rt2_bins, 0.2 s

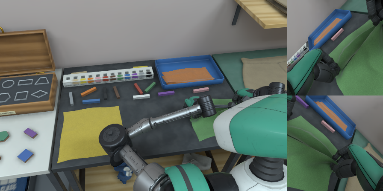R 497 -191 831, 1 1 -100, 100 9 1, 0, tips 21 45 121, 23 58 125, 5 44 124, -13 47 121, -28 49 109. L 498 5 825, 5 -1 -100, -98 18 -5, 0, tips 15 -43 122, 21 -49 125, 7 -46 124, -13 -47 122, -27 -49 110. Base. Camera -73 355 1593, 68 -14 -72, -20 -98 1

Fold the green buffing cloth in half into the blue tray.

0 128 129 136 128 128 128 255 128 128 128 128 128 128 128 128 128 128 128 128 128 128 128 128 128 134 128 128 128 255 128 128 128 128 128 128 128 128 128 128 128 128 128 128 128 128 128 128
